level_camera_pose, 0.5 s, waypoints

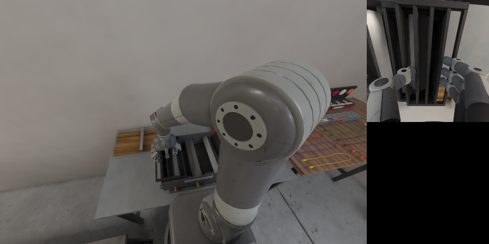R -97 633 356, -4 100 -1, -98 -4 -17, 61, tips 0 -42 175, 30 42 178, 0 42 178, -30 42 178. Base. Camera 788, 0 72 70, 100 0 0
R476658339496600499402496483061t500500500i500500500m500500500r500500500 B500500500

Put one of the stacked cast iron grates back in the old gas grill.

R496652343496600500402496482045t500529492i500484497m500484497r500484497
